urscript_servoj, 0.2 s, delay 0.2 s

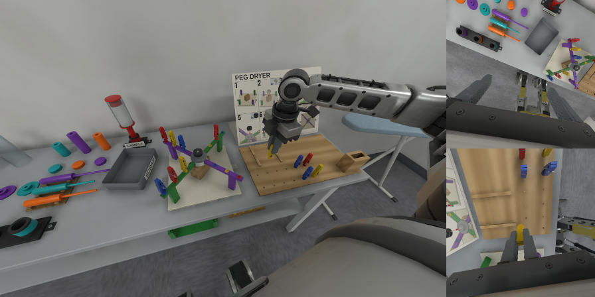R joints 75 76 -77 117 86 -90 -46, 369 -330 124, 0 0 -100, -100 4 0, 11. L joints 142 37 -116 79 -52 105 -142, 437 230 425, 0 0 -100, 0 -100 0, 110. Torso joints 380. Base. Head -24 45. Camera 114 -33 476, 65 -29 -71, -41 -91 0
servoj([1.3095, 1.3184, -1.3485, 2.0497, 1.5006, -1.5759, -0.8029]) # right
rq_move(229) # right
servoj([2.4773, 0.6387, -2.0301, 1.3763, -0.9100, 1.8412, -2.4816]) # left
rq_move(0) # left
set_torso([0.380])
set_base([0.000, 0.000, 0.0000])
set_head([-0.4192, 0.7842])

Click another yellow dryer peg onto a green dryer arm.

servoj([1.4419, 0.9835, -1.3831, 1.8759, 1.5303, -1.6715, -0.9322]) # right
rq_move(254) # right
servoj([2.4771, 0.6396, -2.0303, 1.3778, -0.9101, 1.8401, -2.4813]) # left
set_base([0.000, 0.000, -0.0002])
